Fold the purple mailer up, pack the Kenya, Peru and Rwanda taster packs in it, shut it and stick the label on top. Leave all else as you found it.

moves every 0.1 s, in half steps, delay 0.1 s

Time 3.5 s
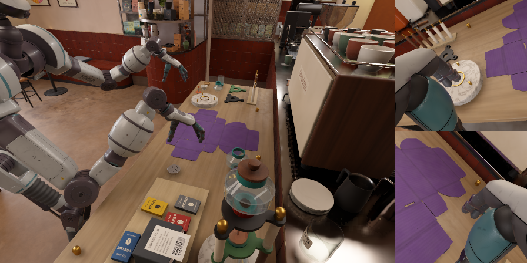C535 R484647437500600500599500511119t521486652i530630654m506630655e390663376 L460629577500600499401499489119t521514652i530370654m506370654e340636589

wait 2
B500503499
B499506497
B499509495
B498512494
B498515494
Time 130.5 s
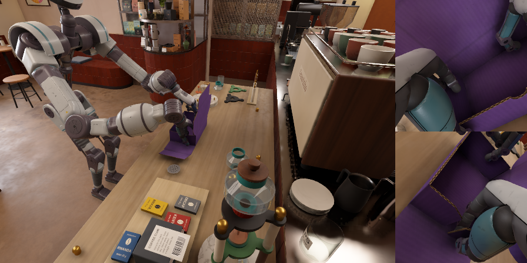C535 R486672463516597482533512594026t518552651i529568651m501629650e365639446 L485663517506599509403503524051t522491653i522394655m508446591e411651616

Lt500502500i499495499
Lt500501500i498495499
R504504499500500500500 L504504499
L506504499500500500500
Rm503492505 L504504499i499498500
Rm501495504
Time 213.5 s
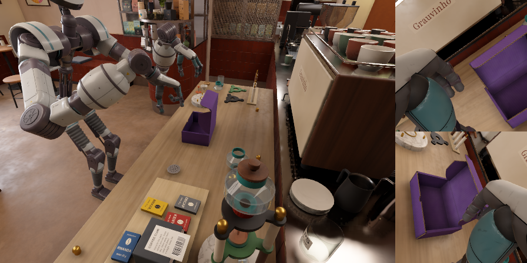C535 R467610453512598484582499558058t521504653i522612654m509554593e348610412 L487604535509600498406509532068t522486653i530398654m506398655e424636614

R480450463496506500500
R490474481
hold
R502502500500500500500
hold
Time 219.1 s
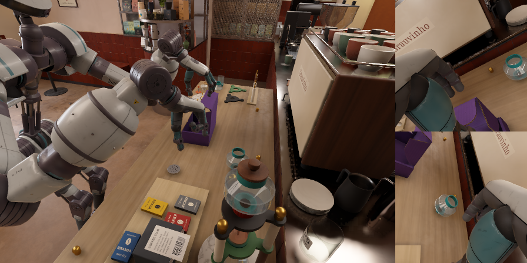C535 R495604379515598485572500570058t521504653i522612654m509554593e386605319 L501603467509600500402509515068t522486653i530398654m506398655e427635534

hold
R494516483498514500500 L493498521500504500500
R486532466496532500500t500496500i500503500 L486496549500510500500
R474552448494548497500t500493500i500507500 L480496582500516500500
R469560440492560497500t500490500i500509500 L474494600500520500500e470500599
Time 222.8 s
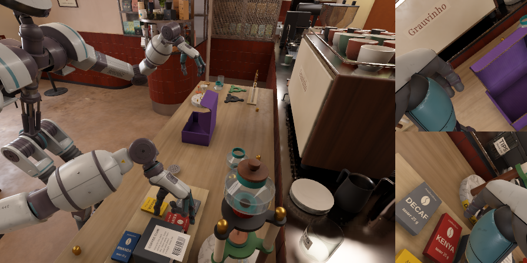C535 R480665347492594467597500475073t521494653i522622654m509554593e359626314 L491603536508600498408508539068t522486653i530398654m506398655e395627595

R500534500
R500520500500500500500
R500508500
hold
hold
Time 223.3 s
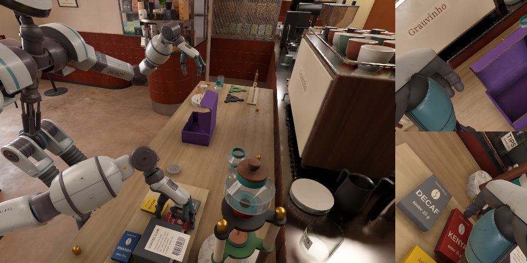C535 R480671347492594467597500475073t521494653i522621654m509554593e358627314 L491603536508600498408508539068t522486653i530398654m506398655e395627595

Rt500505500i500496500
Rt500506500i500494500
Rt500506500
Rt500506500i500495500
Rt500506500i500494500
Rt500506500i500494500
Rt500505500i500494500
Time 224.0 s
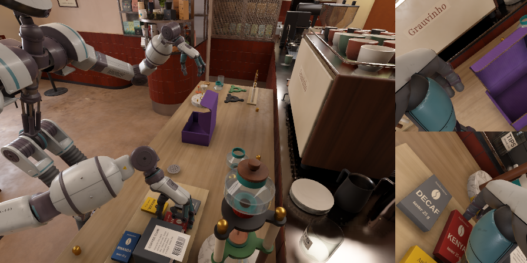C535 R480671347492594467597500475058t521504653i522611654m509554593e358627314 L491603536508600498408508539068t522486653i530398654m506398655e395627595

Rt500501500i500499500
Rt500504500i500495500m500500499
Rt500508501i500492501m500500496
Rt500510501i500490501
Rm500500496
Rt501511500i501489500m500500496
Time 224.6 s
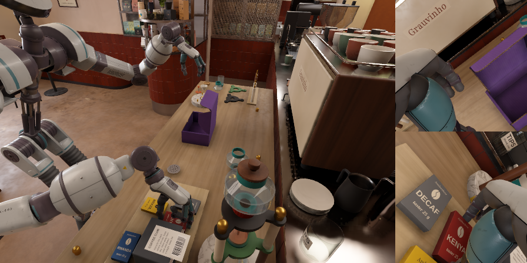C535 R480671347492594467597500475055t521506654i521609655m509554589e358627314 L491603536508600498408508539068t522486653i530398654m506398655e395627595

Rt500511500m500500496
Rm500500496
Rm500500496
hold
Rm500500496
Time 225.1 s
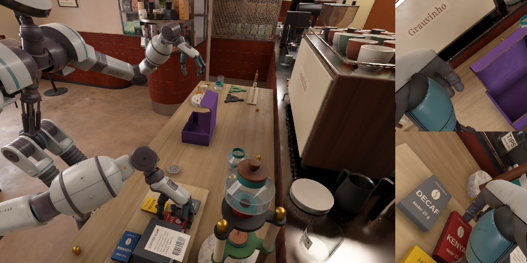C535 R480671347492594467597500475055t521506653i522609655m509554583e358627314 L491603536508600498408508539068t522486653i530398654m506398655e395627595

hold
hold
Rm500501498
hold
R500492500
R500476500
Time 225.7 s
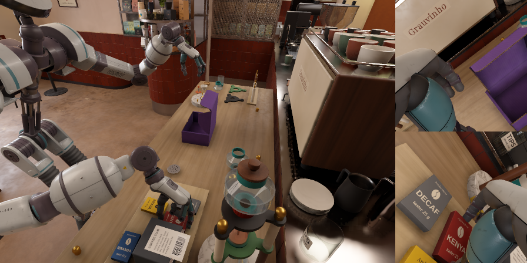C535 R480670347492594467597500475055t521506653i522609655m509555579e358627314 L491603536508600498408508539068t522486653i530398654m506398655e395627595

R500460500
R500448500
R500438500
R500426500
R500428500e517472492
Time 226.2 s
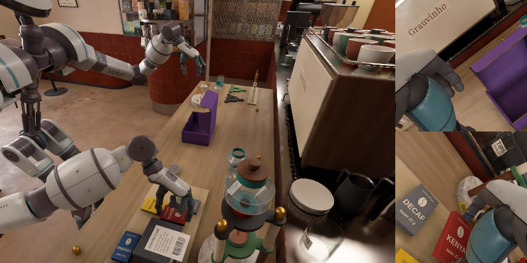C535 R480657347492594467597500475055t521506653i522609655m509555579e360623313 L491603536508600498408508539068t522486653i530398654m506398655e395627595

R500442500
R500462500
R500482500
hold
hold
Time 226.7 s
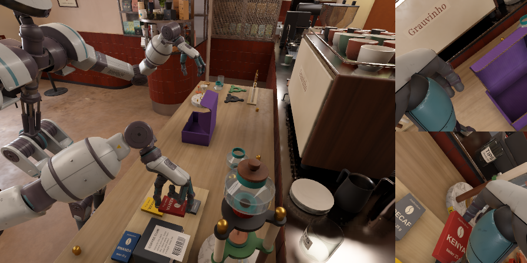C535 R480648347492594467597500475055t521506653i522609655m509555579e362619312 L491603536508600498408508539068t522486653i530398654m506398655e395627595

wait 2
R501478504
R503454512500498500500
R501436540500488500500
R499440572500474500500
R497456602500460500500e529494512
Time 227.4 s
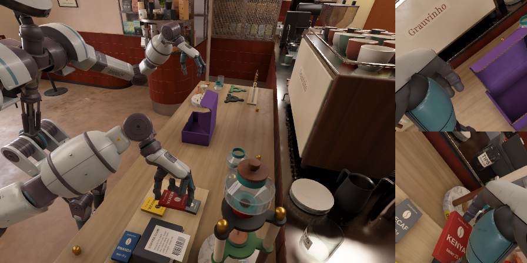C535 R480639352494594467598500480055t521506653i522609655m509555579e367618313 L491603536508600498408508539068t522486653i530398654m506398655e395627595

R495480620500452502500e526500515
R494496628500448502500e526508519
R494502632500446500500e527514524
R494502632502446500500e531516526
R494500632502446500500e535516528
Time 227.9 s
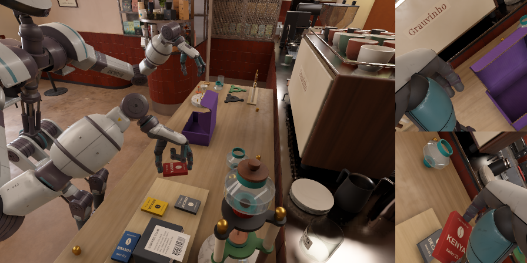C535 R479635387509594466596500528055t521506653i522609655m509555579e374619318 L491603536508600498408508539068t522486653i530398654m506398655e395627595

R496500630502446500500e538514533
R494504630502446500500e542514537
R496502630502446500500
R494502630502446500500
R496502630502444500500
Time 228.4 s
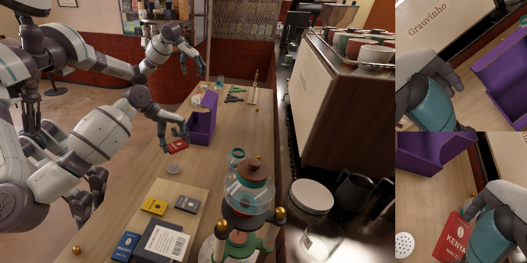C535 R478635416522594473576500565055t521506653i522609655m509555579e385623328 L491603536508600498408508539068t522486653i530398654m506398655e395627595

R496502630502444502500
R498502629502446502500
R500504629502450500500
R509506626502458500500
R517510621502466500500
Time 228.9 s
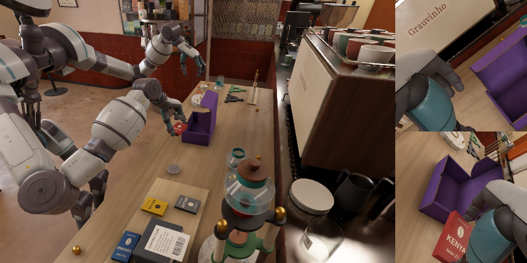C535 R477635450532594486539501592055t521506653i522609655m509555579e400624344 L491603536508600498408508539068t522486653i530398654m506398655e395627595

R528514612502476500500
R537518607502486500500
R544520602e550500587
R548520601
R551528593
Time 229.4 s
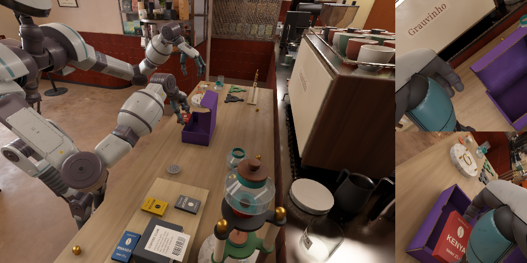C535 R486639478533594491525501597055t521506653i522609655m509555579e413625366 L491603536508600498408508539068t522486653i530398654m506398655e395627595

R550536585
R547552558
R542566531
R537578509
R534576500
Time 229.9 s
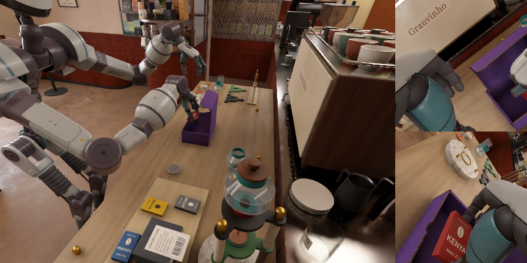C535 R497651494532594491525501597055t521506653i522609655m509555579e417628381 L491603536508600498408508539068t522486653i530398654m506398655e395627595

R527572495
R521562496
R514552498
R508544499
R504538497
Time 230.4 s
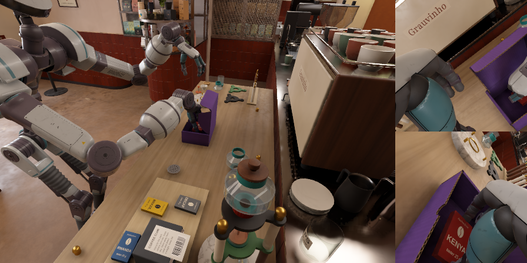C535 R503667493533594491525500597055t521506653i522609655m509555579e414633383 L491603536508600498408508539068t522486653i530398654m506398655e395627595

R504534497
R502522498
hold
R500504500t502510500
hold
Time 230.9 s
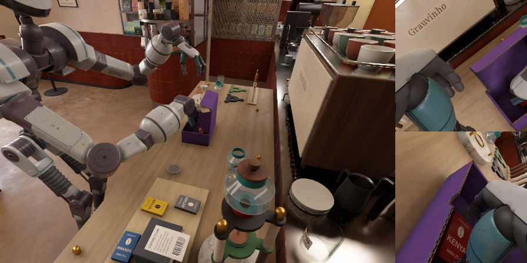C535 R503673493533594491525500597056t521506653i521608655m509555579e413635384 L491603536508600498408508539068t522486653i530398654m506398655e395627595

hold
R500500500
hold
hold
hold
R500500500
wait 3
Rt500508500i500493500
Rt500502500i500498500
Rt500499500i500501500
hold
Rt500499500i500501500
Rt500499500
Rt500497500i500503500
Rt500493500i500508500m500499505
Rt500491500i500511500m500500507
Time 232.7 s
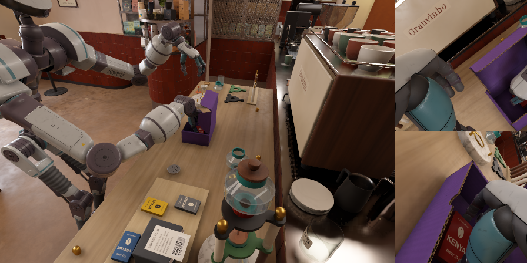C535 R503672493533594491525500597063t521501653i521614655m509555580e413635384 L491603536508600498408508539068t522486653i530398654m506398655e395627595

Rm500501508
Rm500500508
Rm500499506
Rm500499505
hold
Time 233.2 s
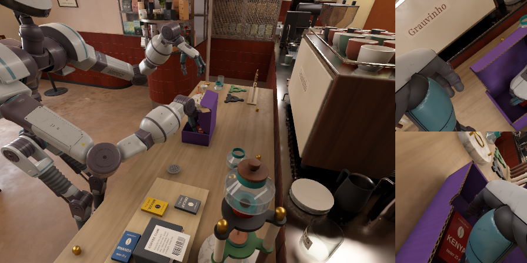C535 R503672493533594491525500597074t521494653i521622654m509554592e413635384 L491603536508600498408508539068t522486653i530398654m506398655e395627595

Rm500500502
hold
R498496500
R494478503
R487456504
R477432505
R469418502
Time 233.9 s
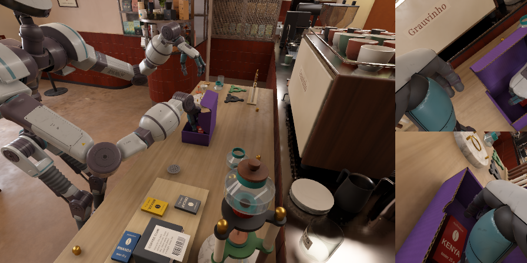C535 R500663494533594491525500597074t521494653i521622654m509554593e414633383 L491603536508600498408508539068t522486653i530398654m506398655e395627595

R462402499
R455398490
R446410463
R440428432
R435448403
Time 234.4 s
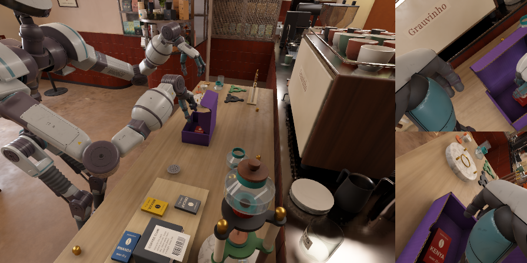C535 R489642487534594491525500597074t521494653i521622654m509554593e414627373 L491603536508600498408509539068t522486653i530398654m506398655e395627595

R435464387e455490392
R441476376500506502500
R449482371500512502500
R462490368500522502500
R472494366498528502500
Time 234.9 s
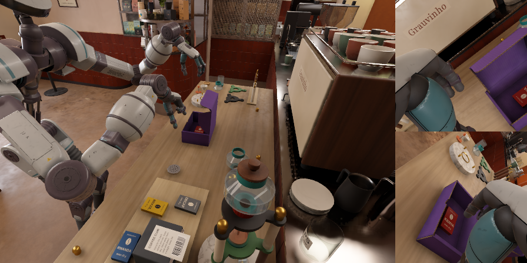C535 R475635457533594489533499594074t521494653i521622654m509554593e400626346 L491603536508600498408509539068t522486653i530398654m506398655e395627595

R480498365498532502500
R485500363500534502500
R487502363500536502500
R487500363498536502500
R486500365498536502500
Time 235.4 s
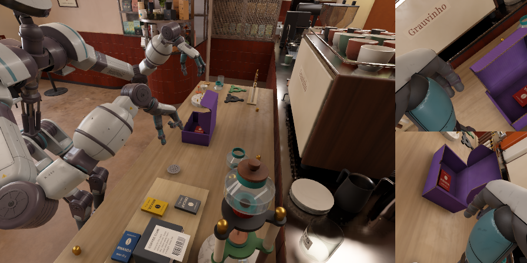C535 R471635422528594480559500581074t521494653i521622654m509554593e381623325 L491603536508600498408509539068t522486653i530398654m506398655e395627595

R486500365498536500500e420468430
R486502365500536500500
R486500365500536500500
R486500365500536500500
R486500365498534502500
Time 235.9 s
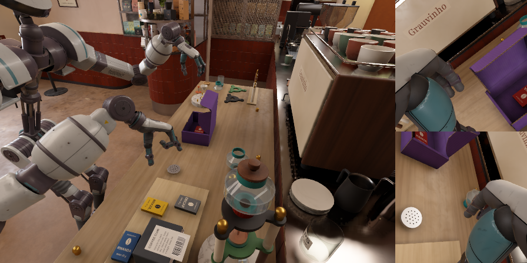C535 R468635387520594473581499558074t521494653i521622654m509554593e359615308 L491603536508600498408509539068t522486653i530398654m506398655e395627595

R486500365498534502500
R486498365498536500500
R486500365498536500500e430448461
R486498365498536500500
R488498366500536500500
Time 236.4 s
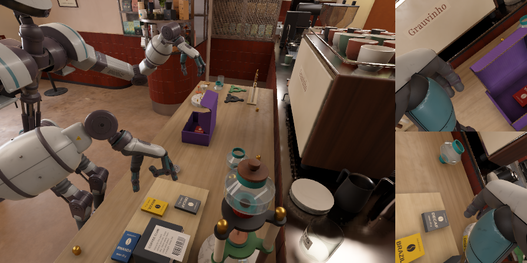C535 R464635353510594468595500531074t521494653i521622654m509554593e341603298 L491603536508600498408509539068t522486653i530398654m506398655e395628595

R488498366500534500500
R489500364498534500500
R486500365498534500500
R486500367498536500500
R488504370498534500500
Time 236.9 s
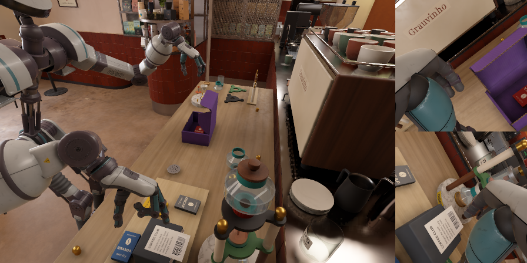C535 R460635318500594466600500500074t521494653i521622654m509554593e328592293 L491603536508600498408509539068t522486653i530398654m506398655e395628595

R489518380498532500500
R490536400500526500500e482482496
R495552443e490496499
R498554480498506500500e498506502
R500538500e500510502
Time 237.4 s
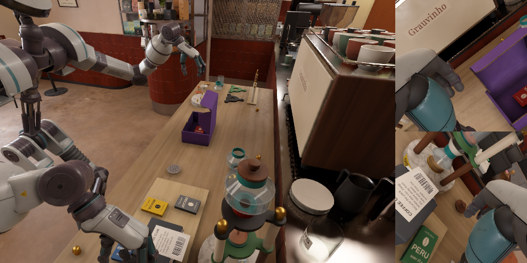C535 R458644298494594467598500482074t521494653i521622654m509554593e324589292 L491603536508600498408508539068t522486653i530398654m506398655e395628595

Re500502500
hold
R500500502
hold
hold
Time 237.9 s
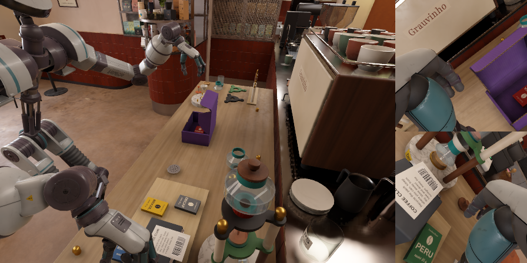C535 R458645298494594466598500482074t521494653i521622654m509554593e324589292 L491603536508600498408508539068t522486653i530398654m506398655e395627595

hold
R500502500
hold
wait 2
R500518498
R498538498500498500500
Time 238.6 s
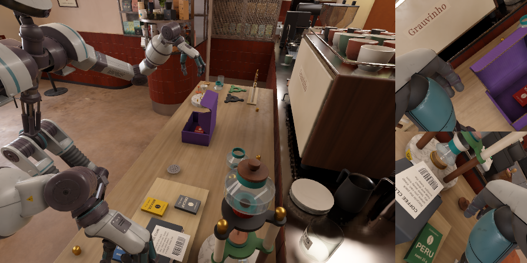C535 R458647298494594466598500482074t521494653i521622654m509554593e324589292 L491603536508600498408508539068t522486653i530398654m506398655e395627595

R496560498
R496566498
R494566497
R496560498
R498548500
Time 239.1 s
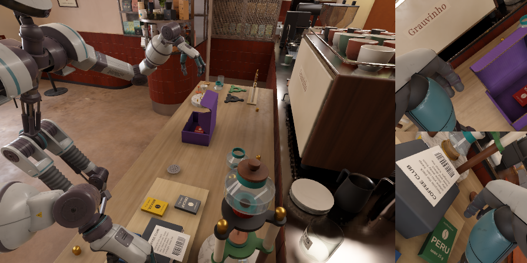C535 R457662297494594466598500483074t521494653i521622654m509554593e324594293 L491603536508600498408508539068t522486653i530398654m506398655e395627595

R498542500
R500536500
R500534500
R500522500
hold
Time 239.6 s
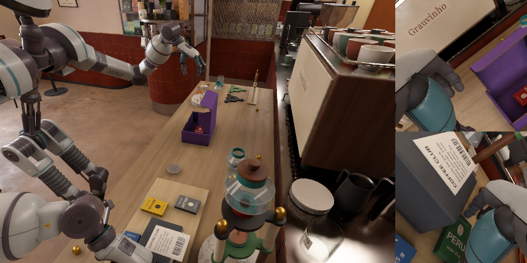C535 R457671297494594466598500483074t521494653i521622654m509554593e324598294 L491603536508600498408508539068t522486653i530398654m506398655e395628595

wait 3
Rt500503500i500497500
Rt500506500i500494500
hold
Rt500505500i500495500
Rt500506500i500494500
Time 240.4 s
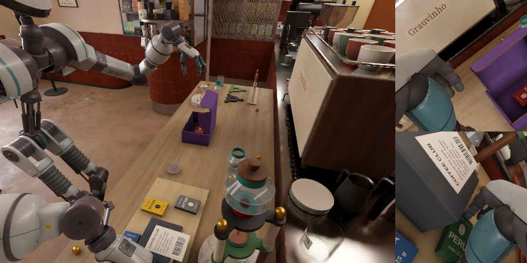C535 R457671297494594466598500483065t521500653i521616654m509554593e324598294 L491603536508600498408508539068t522486653i530398654m506398655e395627595

Rt500506500i500494500
Rt500505500i500494500
Rt500505500i500494500
Rt500502500i500497500
Rt500506501i500494501m500500498
Rt500509501i501491501m500499496
Rt500510501i501490501
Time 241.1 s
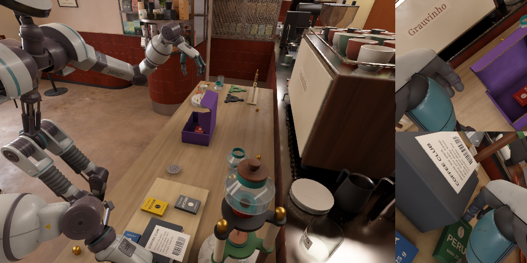C535 R457671297494594466598500483056t521505653i521610655m509554592e324598294 L491603536508600498408508539068t522486653i530398654m506398655e395627595

Rt500510500m500500496
Rm500500496
Rm500500496
Rm500500496
hold
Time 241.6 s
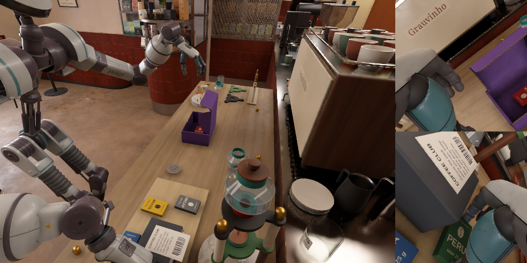C535 R457671297494594466598500483055t521506653i522609655m509554586e324598294 L491603536508600498408508539068t522486653i530398654m506398655e395627595

Rm500500496
hold
Rm500500496
hold
Rt501509500m500501498
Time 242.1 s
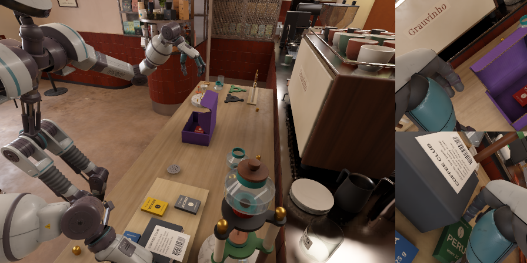C535 R457671297494594466598500483055t521506653i522609655m509554580e324598294 L491603536508600498408508539068t522486653i530398654m506398655e395627595

R500498500
R500484500
R500468500
R500452500
R500444502
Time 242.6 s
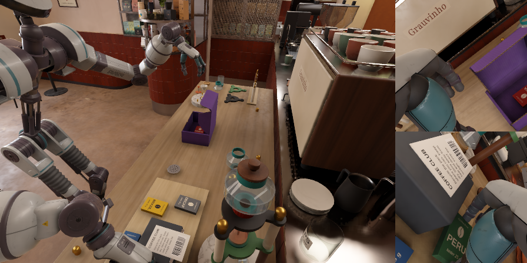C535 R457666297494594466599500483055t522506653i522609655m509555579e324595293 L491603536508600498408508539068t522486653i530398654m506398655e395627595

R502432500
R500426500
R500434500
R500448500
R500472500
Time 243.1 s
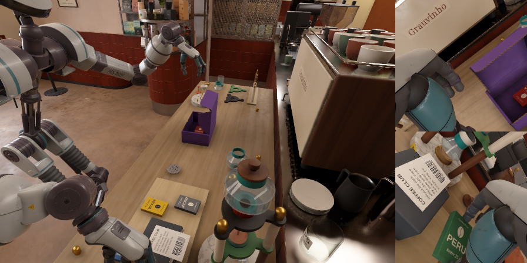C535 R457649297494594466599500483055t522506653i522609655m509555579e323590292 L491603536508600498408508539068t522486653i530398654m506398655e395627595

L500500500
hold
hold
hold
R501476504
R503452512500498500500
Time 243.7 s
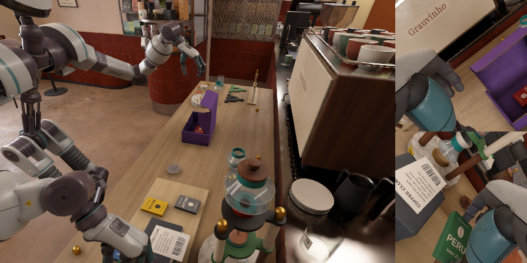C535 R457647297494594466598500483055t522506653i522609655m509555579e323589292 L491603536508600498408508539068t522486653i530398654m506398655e395628595

R505434541500490500500
R507440573500482500500
R511458606500474500500
R515480623500468500500e531526508
R516498633502466502500e539534511
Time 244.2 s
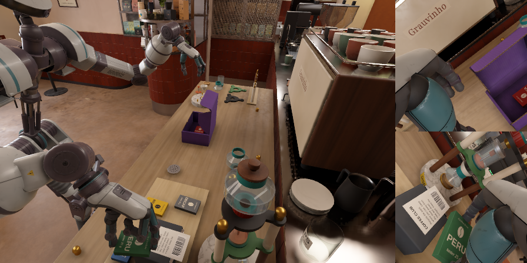C535 R460635317500594465600500500055t522506653i522609655m509555579e327591292 L491603536508600498408508539068t522486653i530398654m506398655e395627595

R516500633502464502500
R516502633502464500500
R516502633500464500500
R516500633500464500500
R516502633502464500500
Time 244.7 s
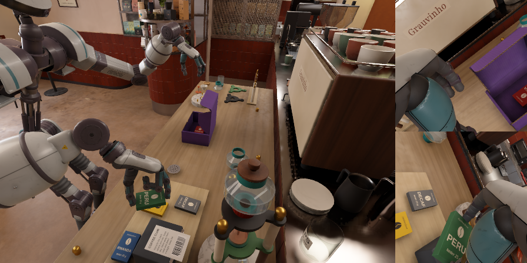C535 R464635351510594467595501531055t522506653i522609655m509555579e340603298 L491603536508600498408508539068t522486653i530398654m506398655e395627595

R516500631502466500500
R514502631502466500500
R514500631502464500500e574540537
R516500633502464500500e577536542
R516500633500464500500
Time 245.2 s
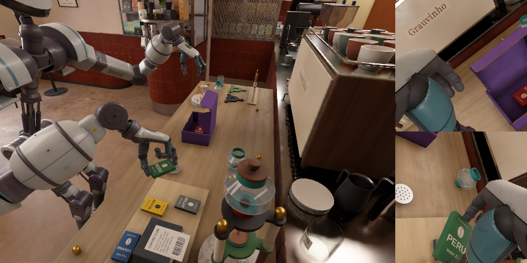C535 R468635385520594472581500559055t522506653i522609655m509555579e358614307 L491603536508600498408508539068t522486653i530398654m506398655e395628595

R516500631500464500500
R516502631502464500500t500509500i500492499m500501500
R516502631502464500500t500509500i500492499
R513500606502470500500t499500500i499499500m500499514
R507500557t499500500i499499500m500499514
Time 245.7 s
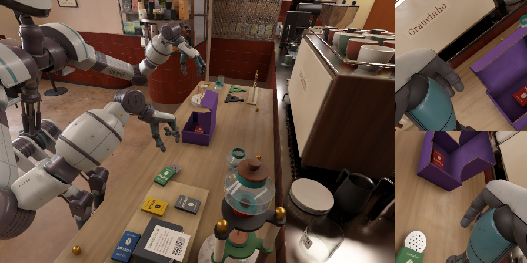C535 R472635418527594479560501580034t522520653i522595655m509555581e379622322 L491603536508600498408508539068t522486653i530398654m506398655e395627595

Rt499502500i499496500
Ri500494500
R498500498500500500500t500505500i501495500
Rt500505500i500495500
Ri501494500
